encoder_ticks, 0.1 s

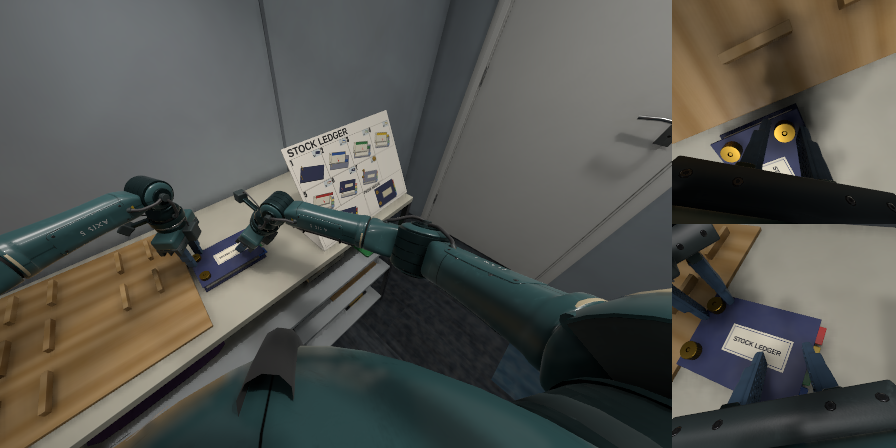R joints 60 0 -72 61 -122 49 -5, 570 144 42, 33 56 -76, 86 -50 0, 44. L joints 72 41 -82 74 -102 83 115, 544 274 41, 0 1 -100, 99 -14 -1, 32. Torso joints 391. Base. Camera 109 -17 522, 70 -15 -70, -21 -98 0
2726,2052,1232,2744,662,2609,1991,44,2865,2513,1116,2891,882,2993,3357,32,391,0,0,2048

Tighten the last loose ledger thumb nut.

2726,2050,1231,2740,663,2609,1989,44,2874,2514,1102,2893,888,2987,3051,10,391,0,0,2048
